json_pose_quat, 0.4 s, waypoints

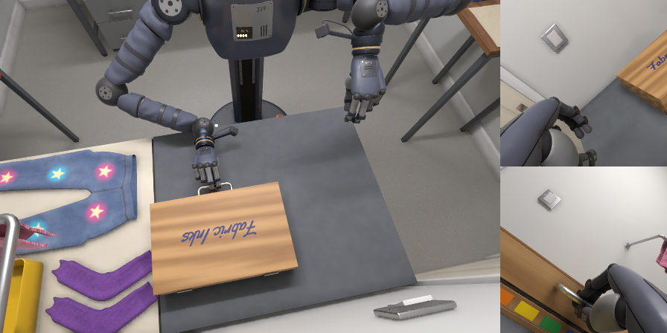R 552 -177 66, 87 3 -50, 50 2 87, 0, tips 16 45 123, 24 52 125, 6 48 122, -10 43 56, -22 42 51. L 475 198 282, 17 -1 -98, -98 9 -17, 23, tips 15 -28 124, 24 -65 125, 6 -66 125, -10 -40 66, -21 -39 59. Base. Camera 855 -103 863, -41 5 -91, 14 99 -1
{"right": {"position": [0.552, -0.177, 0.066], "rotation": [0.347, 0.601, 0.623, 0.361], "gripper": 0.000, "thumb": [0.016, 0.045, 0.123], "index": [0.024, 0.052, 0.125], "middle": [0.006, 0.048, 0.122], "ring": [-0.010, 0.043, 0.056], "little": [-0.022, 0.042, 0.051]}, "left": {"position": [0.475, 0.198, 0.282], "rotation": [0.060, -0.671, 0.736, -0.063], "gripper": 0.023, "thumb": [0.015, -0.028, 0.124], "index": [0.024, -0.065, 0.125], "middle": [0.006, -0.066, 0.125], "ring": [-0.010, -0.040, 0.066], "little": [-0.021, -0.039, 0.059]}, "base": [0.000, 0.000, 0.000]}

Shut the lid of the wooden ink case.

{"right": {"position": [0.550, -0.176, 0.060], "rotation": [0.347, 0.600, 0.626, 0.358], "thumb": [0.017, 0.068, 0.112], "index": [0.020, 0.037, 0.119], "middle": [0.006, 0.042, 0.118], "little": [-0.021, 0.042, 0.051]}, "left": {"position": [0.474, 0.198, 0.282], "rotation": [0.060, -0.671, 0.736, -0.064], "index": [0.023, -0.066, 0.125]}}
